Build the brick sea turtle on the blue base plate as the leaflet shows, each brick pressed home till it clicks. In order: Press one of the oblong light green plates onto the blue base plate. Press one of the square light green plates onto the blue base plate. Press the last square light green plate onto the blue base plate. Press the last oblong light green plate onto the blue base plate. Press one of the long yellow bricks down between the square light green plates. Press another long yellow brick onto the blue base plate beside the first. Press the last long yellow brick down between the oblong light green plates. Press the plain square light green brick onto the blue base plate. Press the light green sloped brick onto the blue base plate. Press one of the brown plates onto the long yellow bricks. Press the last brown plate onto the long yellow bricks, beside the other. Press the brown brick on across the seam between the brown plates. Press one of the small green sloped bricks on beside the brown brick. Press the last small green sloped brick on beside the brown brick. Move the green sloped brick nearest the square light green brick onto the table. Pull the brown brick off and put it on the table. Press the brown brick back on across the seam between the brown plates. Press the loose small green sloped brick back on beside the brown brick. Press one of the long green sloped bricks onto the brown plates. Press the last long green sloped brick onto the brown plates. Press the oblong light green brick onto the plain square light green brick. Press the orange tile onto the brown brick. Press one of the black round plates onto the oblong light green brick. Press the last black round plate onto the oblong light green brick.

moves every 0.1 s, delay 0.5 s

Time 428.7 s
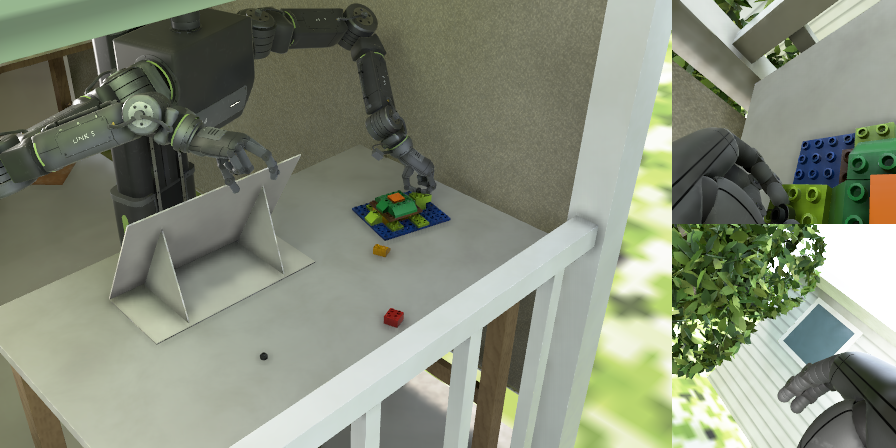C533 R469665536548587486583450476069t513499604i520580605m505580605r492534555l482533550e359667550 L556758680504600499406504534005t515474590i515451591m506463556r492465550l482466545e515675750

L499495501500500500500
L499494501
Li501504498
Lt500497499i500503499r500500501l500500501
Lm500500501r500501501
L500500500r500501502l500500502
Lm500500502
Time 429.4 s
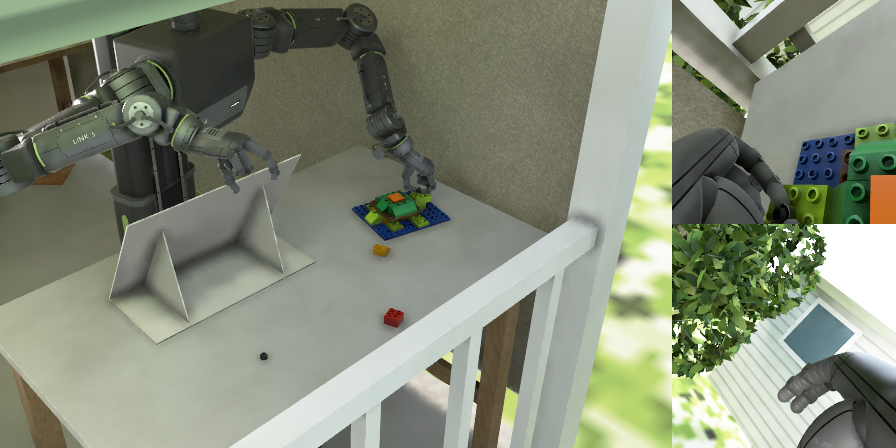C533 R469665535548587486583450476069t513499604i520580605m505580605r492534555l482533550e359667550 L556757680503600499406503534004t515474591i515451591m506463555r492464548l482466544e515675751

hold
L499499501
L499495501
L499491501
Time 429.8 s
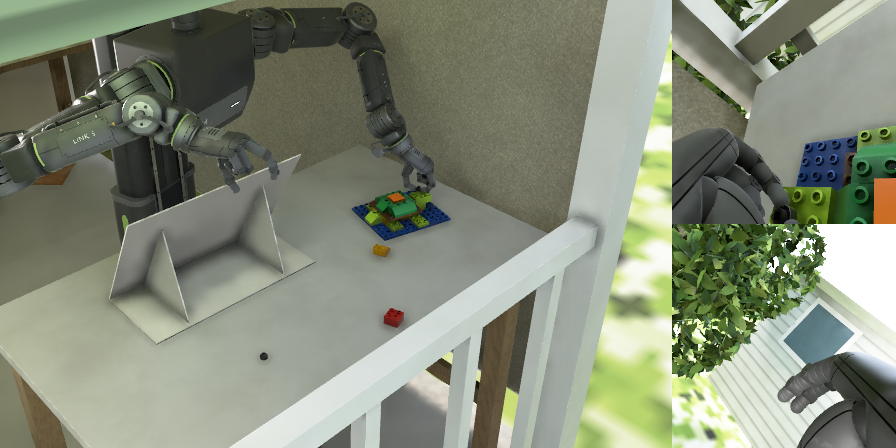C533 R469665536548587486583450476069t513499604i520580605m505580605r492534555l482533550e359667550 L555757680504600499406504534005t515474591i515451592m506463555r492465549l482466545e515674751

L500487500
L500486500
L499489500
hold
